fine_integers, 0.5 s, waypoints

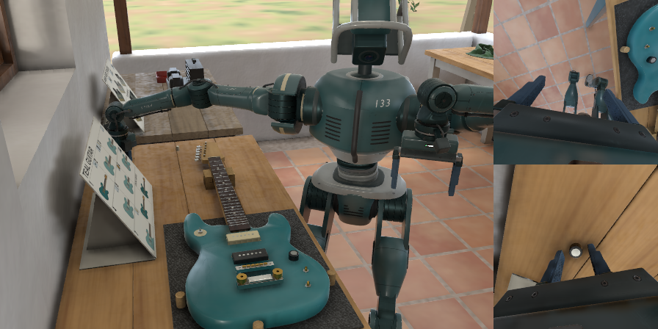R 80 -803 23, 1 1 -100, -95 30 -1, 45. L 378 176 245, 0 0 -100, 0 -100 0, 110. Base. Camera 1404 114 745, -86 -29 -42, -32 95 -2
7972,-80316,2256,-18479,25221,-33,4534,37768,17609,24520,31407,22,2,11000,0,0,0

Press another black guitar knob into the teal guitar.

8019,-80309,1478,-18476,25213,-47,4534,37769,17611,24515,31409,25,1,11000,1,15,3
